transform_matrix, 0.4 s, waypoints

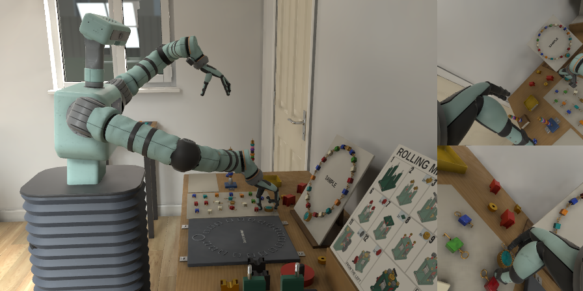R 624 -108 14, 1 0 -100, 100 1 1, 27, tips 13 12 105, 13 66 105, 5 37 62. L 457 135 392, 0 0 -100, -100 0 0, 81, tips 13 10 103, 18 -89 104, 3 -90 105. Base. Camera 352 -1386 567, 7 97 -24, 100 -8 -1
right matrix: -0.014 1.000 0.006 0.624 1.000 0.015 -0.003 -0.108 -0.003 0.006 -1.000 0.014; gripper: 0.027; thumb: 0.013 0.012 0.105; index: 0.013 0.066 0.105; middle: 0.005 0.037 0.062
left matrix: 0.001 -1.000 -0.003 0.457 -1.000 -0.001 -0.001 0.135 0.001 0.003 -1.000 0.392; gripper: 0.081; thumb: 0.013 0.010 0.103; index: 0.018 -0.089 0.104; middle: 0.003 -0.090 0.105
base: 0.000 0.000 0.000

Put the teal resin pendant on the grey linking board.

right matrix: -0.014 1.000 0.006 0.624 1.000 0.014 -0.003 -0.108 -0.003 0.006 -1.000 0.014; gripper: 0.019; thumb: 0.013 0.017 0.105; index: 0.013 0.061 0.105; middle: 0.005 0.037 0.063
